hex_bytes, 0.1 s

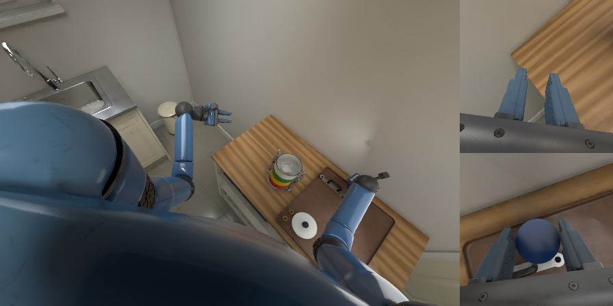R 639 792 281, 50 81 29, 51 0 -86, 54. L -8 615 564, 82 50 29, -3 53 -85, 26. Base. Camera 1754, 0 86 50, 100 0 0

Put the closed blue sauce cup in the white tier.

7EB76770C8328007B773B800800800800800800B9B800800800
